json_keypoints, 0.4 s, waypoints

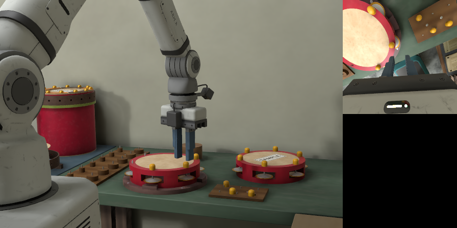R 578 -163 101, 2 1 -100, -46 -89 -1, 26. Base. Camera -573 -436 397, 95 25 -16, 25 -97 -2
{"arm": {"points": [575.8, -163.9, 221.0, 588.4, -142.7, 101.3, 567.2, -183.8, 100.8]}, "base": [0.0, 0.0, 0.000]}

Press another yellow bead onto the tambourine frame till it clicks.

{"arm": {"points": [574.2, -244.7, 209.6, 592.9, -230.0, 89.7, 557.6, -260.0, 89.5]}, "base": [-0.2, 0.0, 0.000]}
